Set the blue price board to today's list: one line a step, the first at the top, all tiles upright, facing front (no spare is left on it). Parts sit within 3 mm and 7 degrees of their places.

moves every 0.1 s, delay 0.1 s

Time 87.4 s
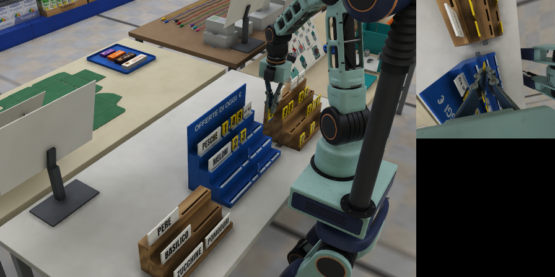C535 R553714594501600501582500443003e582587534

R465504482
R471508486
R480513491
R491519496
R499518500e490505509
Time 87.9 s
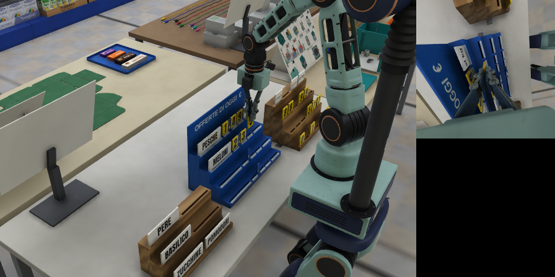C535 R538718587501600500582499443003e577588535

R501511500
R500504500
hold
hold
hold
hold
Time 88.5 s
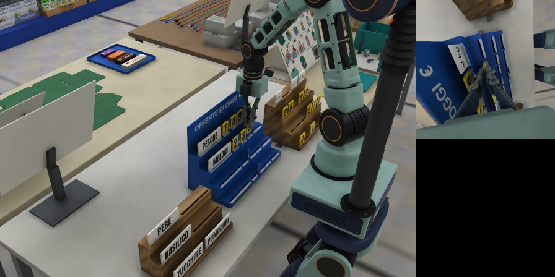C535 R538723587500600500582500443003e574589538

hold
R500501500
R500502499
R500504499
R500505500
R500505500
R500505500
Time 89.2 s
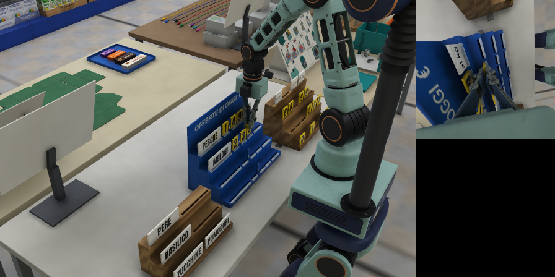C535 R538725587500600500582500443003e574590539

R500506500
R500505500
R500503500
R500502500500500500510
R500501500500500500508
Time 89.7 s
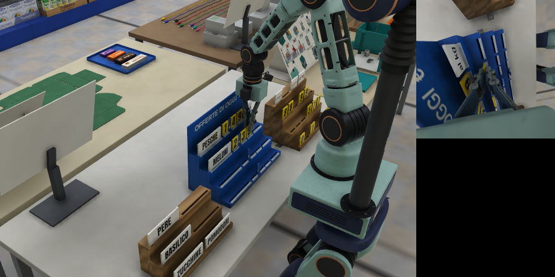C535 R538727587500600500582500443008e573591540

hold
hold
hold
hold
hold
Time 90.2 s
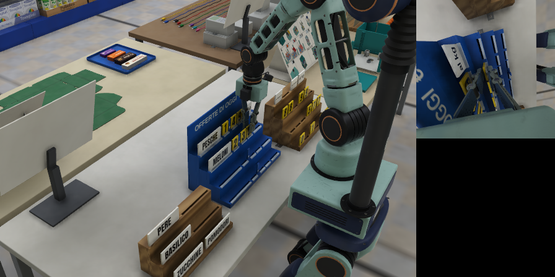C535 R538727587500600500582500443014e573591540

hold
R500488500
R501476502
R506472508
R512476516
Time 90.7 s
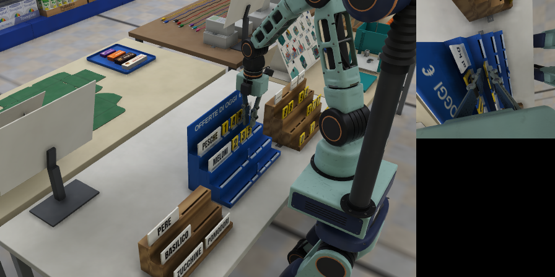C535 R539719588500600501582500443014e576588536

R518480525
R523482532
R527485536
R529487539500500500505
R531489542
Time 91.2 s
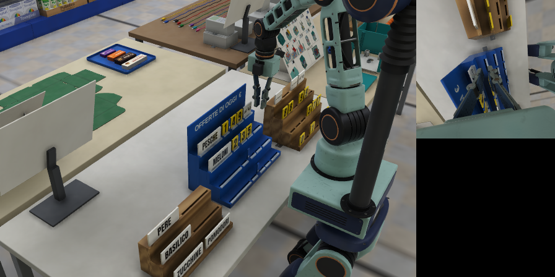C535 R552710605500600500582500443016e581589540

R533491544
R533492544
R533493544
R532495543
R532497544
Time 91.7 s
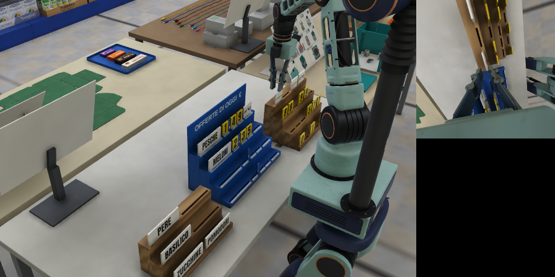C535 R569706629500600499582500443019e584595553

R531499543
R530500541
R527503537
R524506532
R520509527
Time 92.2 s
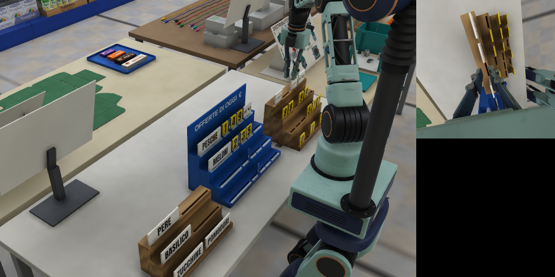C535 R585707650500600499582500443019e589606568

R515512521
R508518512
R502521503
R499516500
R499508500
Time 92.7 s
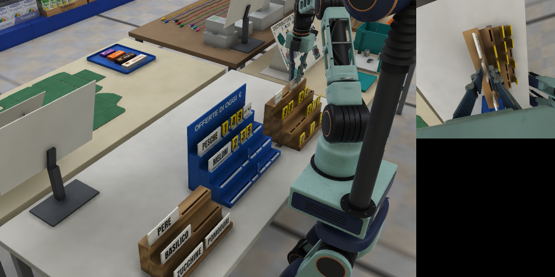C535 R589715656500600500582500443019e591612575

hold
R500501499
hold
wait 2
R500500501500500500481
hold
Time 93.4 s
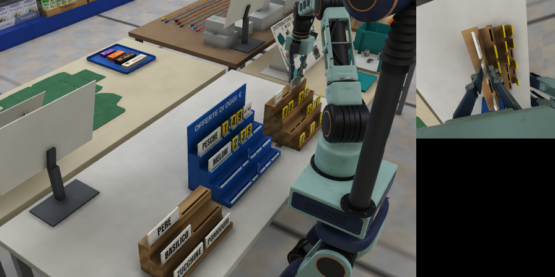C535 R589716656500600500582500443019e591612575

R500500500
hold
hold
hold
R500493500
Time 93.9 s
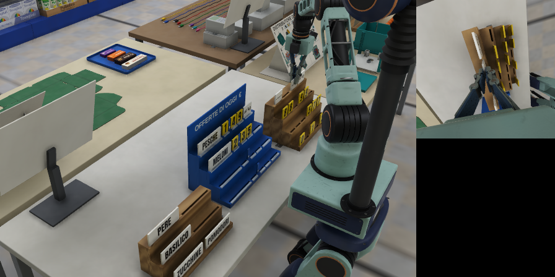C535 R589716656500600500582500443004e591612575

R500481500
R495475496
R487478490
R479485483
R473490477
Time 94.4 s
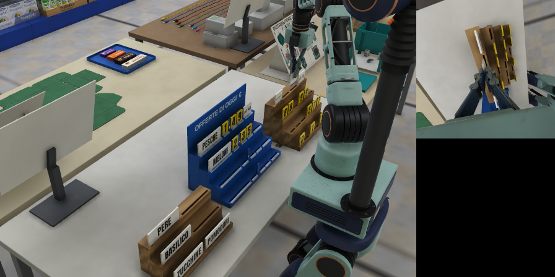C535 R586707654500600500582500443003e590608571

R470494472
R467497467
R468500464
R468503460
R469505457
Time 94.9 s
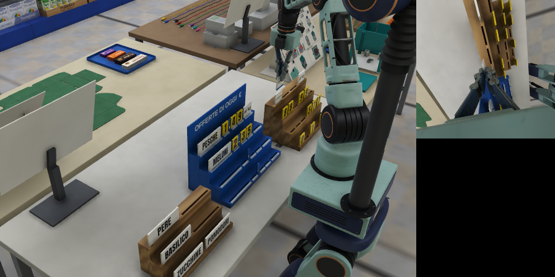C535 R570704638500600501582500443003e585598559

R471507456
R473509457
R475511458
R478512460
R480514462
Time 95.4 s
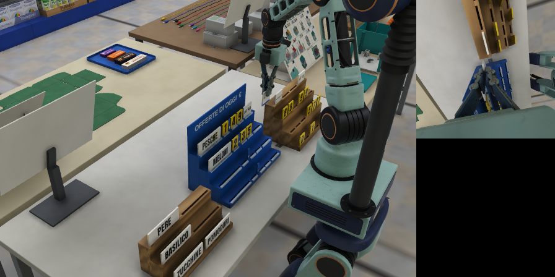C535 R553709612500600501582500443003e580590543

R483515467
R486517474
R491519483
R496522492
R499519498
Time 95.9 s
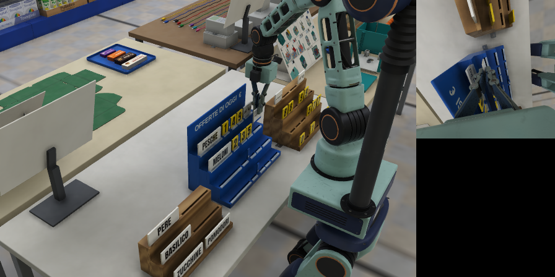C535 R546717599500600500582500443003e578589541

R500511501
R500504500
R500501500
hold
hold
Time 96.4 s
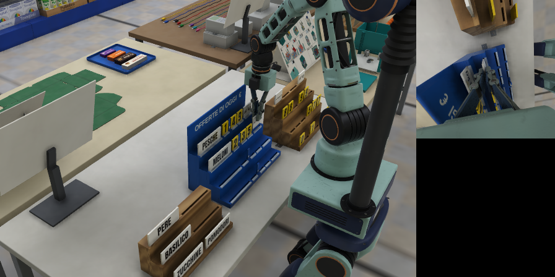C535 R546723598500600500582500443003e577591544

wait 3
R500502501e495501500
R500504501
R500505500
R501505500
R501506500
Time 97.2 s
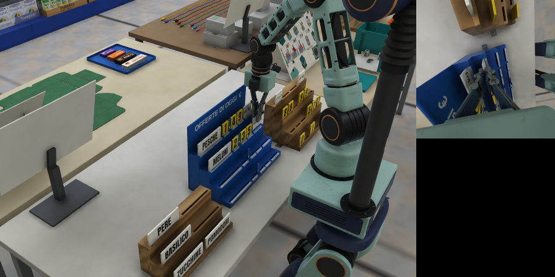C535 R546725598500600500582500443003e575592544

R500506500
R500505500
R500503500
R500502500500500500510
R500501500499500500508
